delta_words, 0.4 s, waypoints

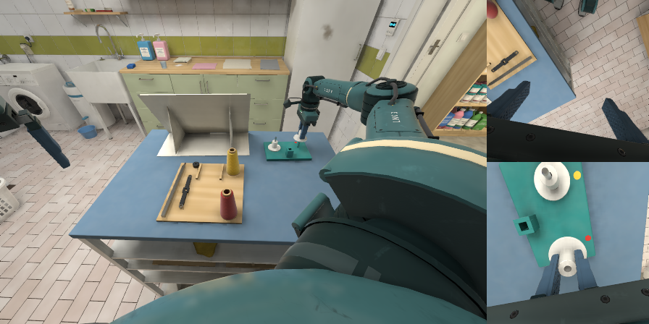R 255 422 652, 0 100 1, -2 -1 100, 22. L -348 192 179, 0 100 0, -72 0 -69, 110. Base. Head -44 42. Camera 510, 0 67 74, 100 0 0

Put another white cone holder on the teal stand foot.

R down 42 tipnear 1 close 22 L right 0 B500500500
